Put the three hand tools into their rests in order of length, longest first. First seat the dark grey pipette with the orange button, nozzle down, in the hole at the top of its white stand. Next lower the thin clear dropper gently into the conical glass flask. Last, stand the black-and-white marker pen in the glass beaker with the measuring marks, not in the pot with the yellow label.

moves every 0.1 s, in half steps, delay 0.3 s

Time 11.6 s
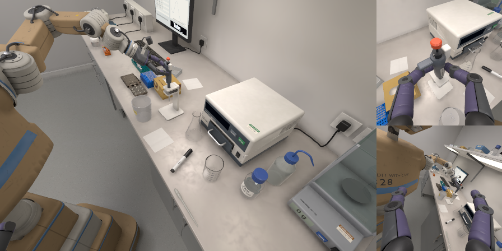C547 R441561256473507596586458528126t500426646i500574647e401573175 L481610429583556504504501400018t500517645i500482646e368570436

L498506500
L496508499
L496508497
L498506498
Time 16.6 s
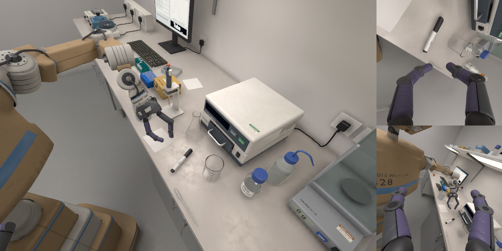C547 R441561256473507596586458528126t500426646i500574647e401573175 L485635355551577463585448509026t500522646i500479646e419583427

L521538419472466540500
L520548424477468536500
L516558448486480522500
L509562473494492509500
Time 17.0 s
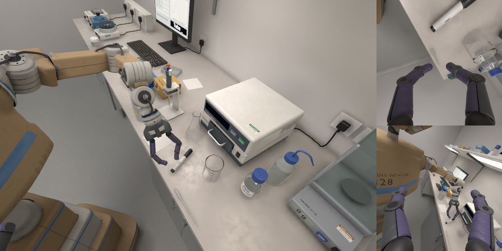C547 R441561256473507596586458528126t500426646i500574647e401573175 L491643335537581455589482541026t500522646i500479646e435589414

L502548490
L498530498
L498512500
hold
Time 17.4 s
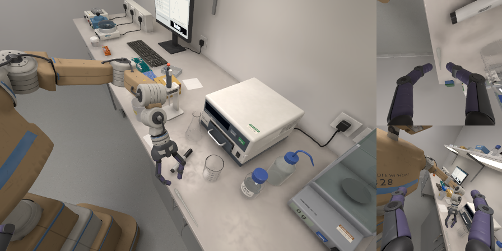C547 R441561255473507596586458528126t500426646i500574647e401573174 L494656325530582452585500553026t500522646i500479646e441597403

hold
hold
hold
hold
L500496502
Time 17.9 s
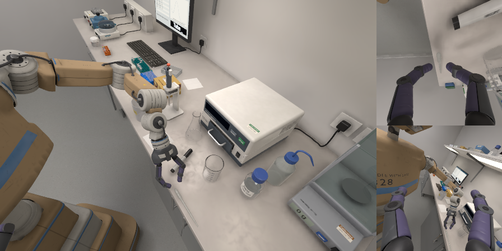C547 R441561255473507596586458528126t500426646i500574647e401573175 L494659325531582452585499553026t500522646i500479646e441600403

hold
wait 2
L498506498500498500500
L499514496
L499518494500498500500
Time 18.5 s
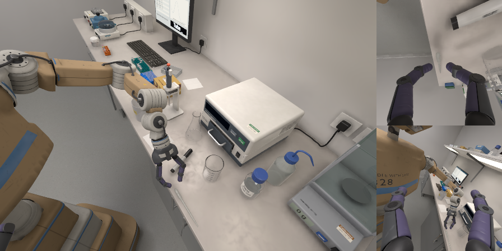C547 R441561255473507596586458528126t500426646i500574647e401573175 L494659325531582452585499553026t500522646i500479646e441599403

L500522492
L500522492
L501518492
L501516492
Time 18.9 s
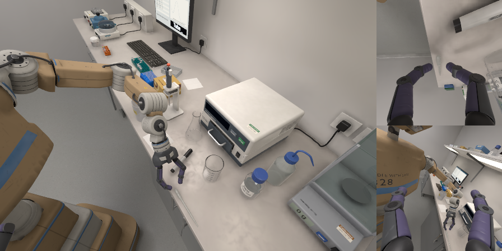C547 R441561255473507596586458528126t500426646i500574647e401573175 L495662324531582452584500554026t500522646i500479646e441601402

L501512494
L500504498
L498500500
hold
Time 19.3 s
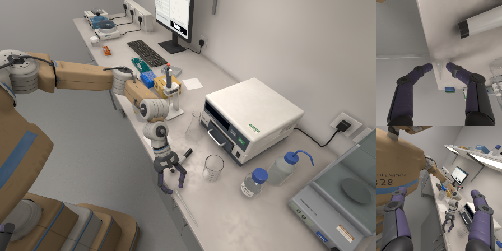C547 R441561255473507596586458528126t500426646i500574647e401573175 L496667322531582452584500554026t500522646i500479646e441604400

hold
hold
L498498498
L501500496
L501502496
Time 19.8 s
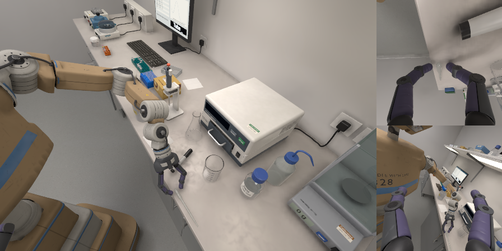C547 R441561255473507596586458528126t500426646i500574647e401573175 L496668322531582452584500554026t500522646i500479646e441604399

L501502496
L496496501
hold
L498498502
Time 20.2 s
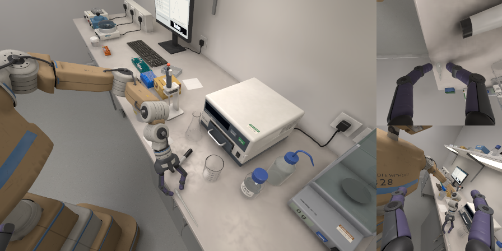C547 R441561255473507596586458528126t500426646i500574647e401573175 L496668321531582452584499554026t500522646i500479646e441604398

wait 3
Lt500496500i500505500
hold
Lt500496500
Lt500496500i500499500
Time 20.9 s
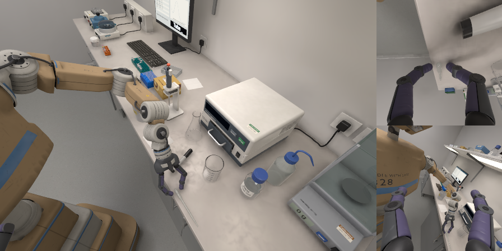C547 R441561255473507596586458528126t500426646i500574647e401573175 L496668322531582452584499554026t500522646i500479646e441604399

Lt500496500i500499500
Lt500496500
Lt500496500
Lt500496500
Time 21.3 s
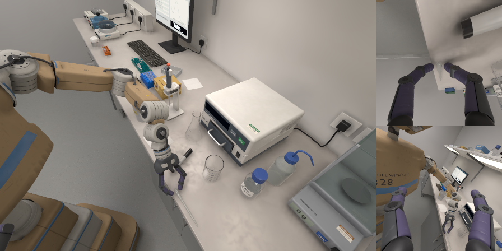C547 R441561255473507596586458528126t500426646i500574647e401573175 L496668322531582452584500554019t500517646i500481647e441604399

Lt500496500
Lt500496500
Lt500496500
Lt500496500
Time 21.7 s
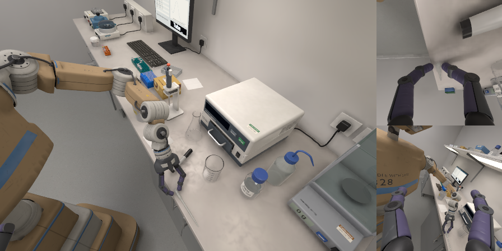C547 R441561255473507596586458528126t500426646i500574647e401573175 L496668322531582452584499554015t500512646i500480647e441604399

Lt500496500
Lt500499500i500504499
Lt500496498i500509497
Lt500495497i500512496
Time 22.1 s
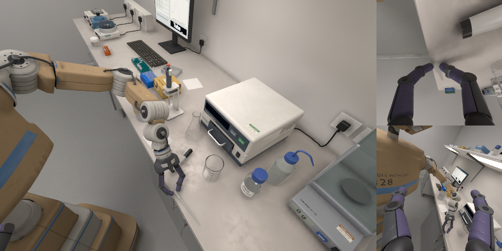C547 R441561255473507596586458528126t500426646i500574647e401573175 L496668322531582452584499554011t500508646i500480647e441604399

Lt500496498i500509497
hold
hold
L500486502
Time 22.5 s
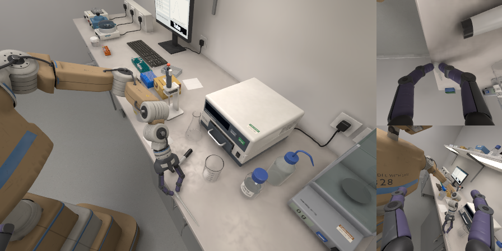C547 R441561255473507596586458528126t500426646i500574647e401573175 L496668322531582452584500554008t500506645i500482646e441604399

L500472502
L499450504502502498500t500496498
L498432510507506495500t500498499i500505499
L503426529522520490500i500504499
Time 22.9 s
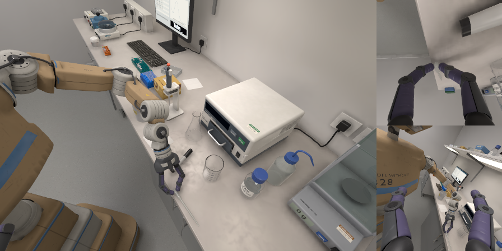C547 R441561255473507596586458528126t500426646i500574647e401573175 L496666322531582452584500554008t500507645i500482646e441604399

L509426549535532486500t500497499i500505499
L514428558542538483500i500506498e525416488
L513432561546540482500t500495498i500507498e520402490
L513436561546538482500i500508498e512408490
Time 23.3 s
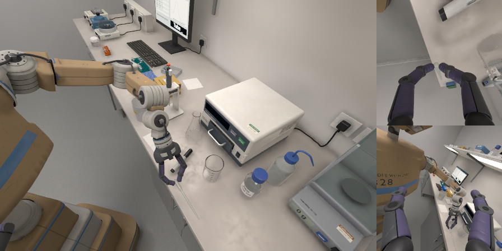C547 R441561255473507596586458528126t500426646i500574647e401573175 L497653327532585458589489545008t500507645i500482646e444597399

L513436561546538482500t500494497i500509497e504412491
L511436561546540482500e498412491
L511438561544538482500i500509497e491418492
L513436561544538482500t500495498i500508497e485420495
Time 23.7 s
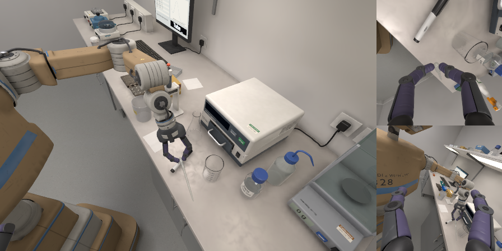C547 R441561255473507596586458528126t500426646i500574647e401573174 L501639341534591479594467510007t500507646i500483646e447578399

L511436561546538482500t500497499i500505498e480426496
L511438561544538482500t500498499i500504499e476432498
L511438561544538482500e471438503
L511438561544538482500t500497499e471456511
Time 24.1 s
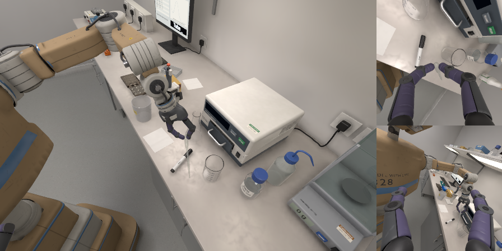C547 R441561255473507596586458528126t500426646i500574647e401573174 L504625355544590498585458469007t500507645i500483646e444559399

L511438561544538482500e472474519
L511440561544538482500
L510438563546540480500
L510440563545538480500
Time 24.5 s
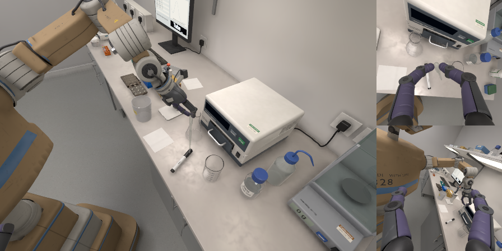C547 R441561255473507596586458528126t500426646i500574647e401573175 L507612369557581512565464433008t500507646i500482647e437546402

L510442563544538482500
L508450554539534485500
L508462546533528486500
L503488527520516490500
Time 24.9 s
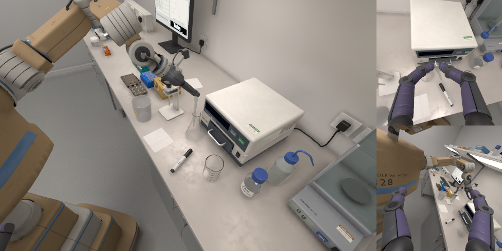C547 R441561256473507596586458528126t500426646i500574647e401573175 L511599383572567518538483409008t500507646i500482647e429545411

L500508510509508496500
hold
L496500499
hold
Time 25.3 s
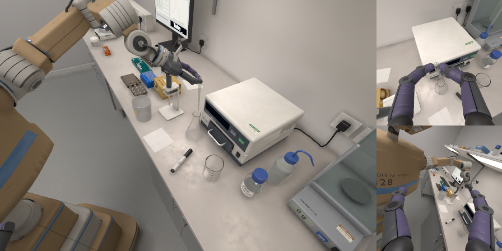C547 R441561256473507596586458528126t500426646i500574647e401573175 L512594391580557517520500402008t500507646i500482647e422550420

hold
hold
hold
L499498496
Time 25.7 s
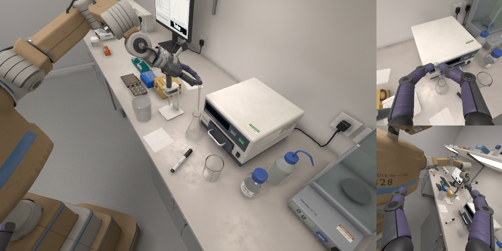C547 R441561256473507596586458528126t500426646i500574647e401573175 L512595391580557517520501402008t500507646i500482647e422552420

hold
hold
hold
L499500496502500502500
L501504494503500507500
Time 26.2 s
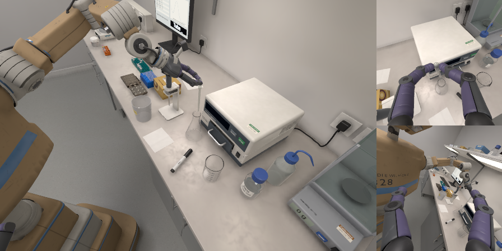C547 R441561256473507596586458528126t500426646i500574647e401573175 L513595391580557517520501402008t500507646i500482647e422552420

L501514492502500509500
L502524490505500507500
L499534494503500505500
L496544497
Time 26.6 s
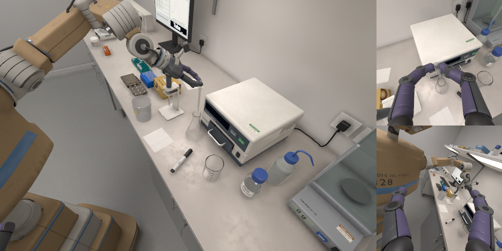C547 R441561256473507596586458528126t500426646i500574647e401573175 L513596390579559517520503402008t500507646i500482647e423551419

L496550501
L498556500
L498558500e514534503
L496562499e516542503
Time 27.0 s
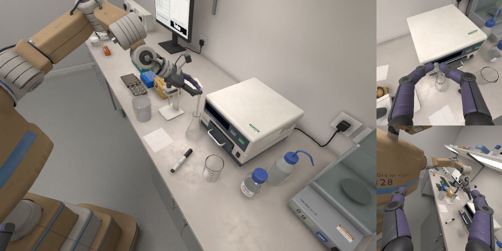C547 R441561256473507596586458528126t500426646i500574647e401573175 L514605389577561518520505402008t500507646i500482647e426552417

L496560499e511542504
L496556499e510534502
L496544499e510528500
L496534497e509518498
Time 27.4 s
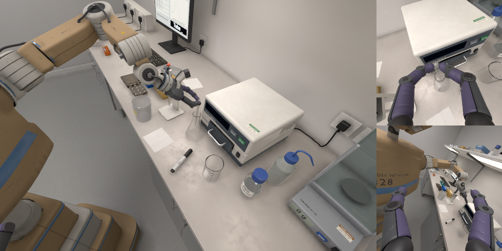C547 R441561256473507596586458528126t500426646i500574647e401573175 L514621389577562519520505402008t500507646i500482647e429562419

L496524497
L496516499
L496508499
hold
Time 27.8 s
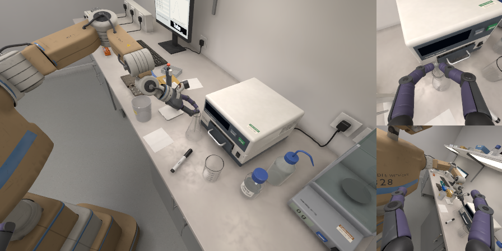C547 R441561256473507596586458528126t500426646i500574647e401573175 L514630389577561518520505402008t500507646i500482647e430566419

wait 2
L498496500
L498500500
L498502500
L498502498
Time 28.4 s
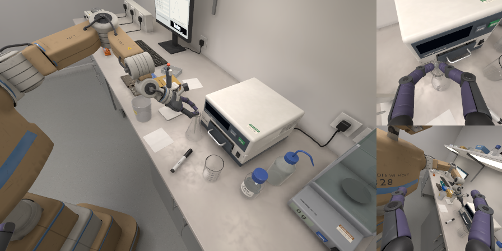C547 R441561256473507596586458528126t500426646i500574647e401573175 L514631390577561518519505402008t500507646i500482647e430566419

L496502497
L496502499
L496502499
L496502499
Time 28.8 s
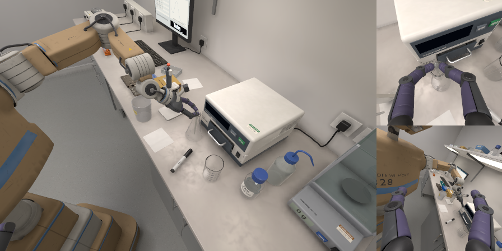C547 R441561256473507596586458528126t500426646i500574647e401573175 L514632389577561518520505402008t500507646i500482647e430567419

L498496500
hold
hold
hold
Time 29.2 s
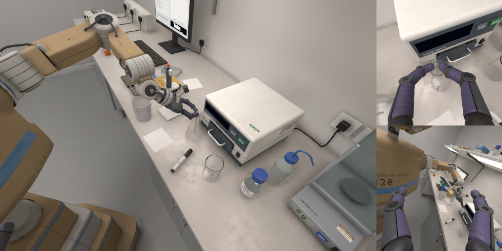C547 R441561256473507596586458528126t500426646i500574647e401573175 L514633389577561518520505402008t500507646i500482647e430567419

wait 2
L496494499t500498499i500503499
Lt500499500i500501500
L496494497t500502500i500498500
Lt500504500i500496500
L498494500t500509500i500493500
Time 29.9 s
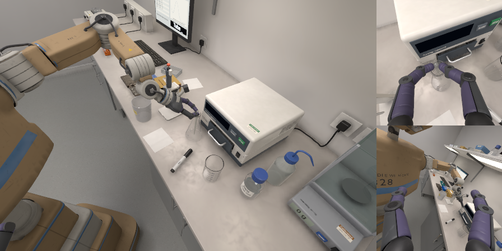C547 R441561256473507596586458528126t500426646i500574647e401573175 L514632390577561518519505402008t500507646i500482647e430567419

L498492500t500513500
L496490499t500513500i500499500
L496490499t500506500i500503500
hold
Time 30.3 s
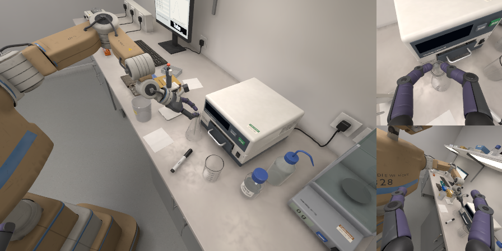C547 R441561256473507596586458528126t500426646i500574647e401573175 L514632390577561518519505402019t500513646i500477647e430567419

L498494498t500499500
hold
hold
L494488499
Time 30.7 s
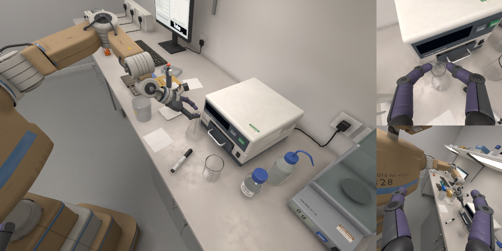C547 R441561256473507596586458528126t500426646i500574647e401573175 L514631390577562518519505402027t500522646i500479647e430567419

L489476496500498500500t500504500i500496500
L480462486498496502500
L475458473497492506500
L469484447492480511500
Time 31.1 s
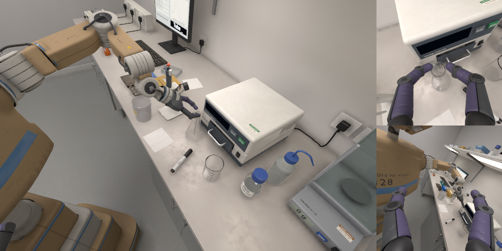C547 R441561256473507596586458528126t500426646i500574647e401573175 L513629389577561518520505402026t500521646i500479647e430566419

L466516422488466518500e582448381
L468532411486462520500e578446354
L466534410486460520500e556448352
L463536414486460522500e539464361
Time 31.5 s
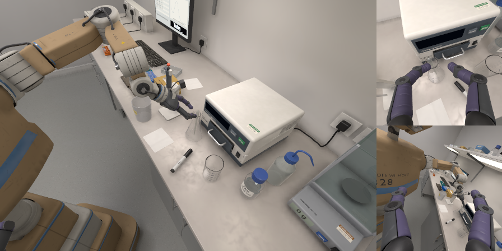C547 R441561256473507596586458528126t500426646i500574647e401573175 L508626381571567522530501404033t500525646i500475647e435560413

L463536414484460521500e528486373
L465538414484462521500e519502388
L469538419484464519500e513514401
L471546425484466517500e512532417
